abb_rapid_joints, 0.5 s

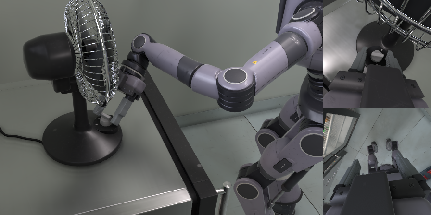R joints 119 4 -87 90 -61 95 -92, 340 35 233, 0 0 -100, 0 -100 0, 94. L joints 57 70 -60 93 -150 96 -83, 463 598 61, 15 74 -65, 98 -19 0, 52. Torso joints 365. Camera -23 1339 789, 32 -72 -62, -90 -44 4
T_ROB_R: MoveAbsJ [118.7,3.8,-87.0,89.7,-61.3,94.5,-92.2], vmax, fine, tool0;
T_ROB_R: g_MoveTo 94.0;
T_ROB_L: MoveAbsJ [56.8,69.7,-60.4,92.8,-149.9,96.0,-82.7], vmax, fine, tool0;
T_ROB_L: g_MoveTo 51.6;
Set_torso [364.8];

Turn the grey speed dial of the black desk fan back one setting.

T_ROB_L: MoveAbsJ [59.1,75.9,-58.1,111.4,-145.8,100.8,-86.1], vmax, fine, tool0;
T_ROB_L: g_MoveTo 85.3;
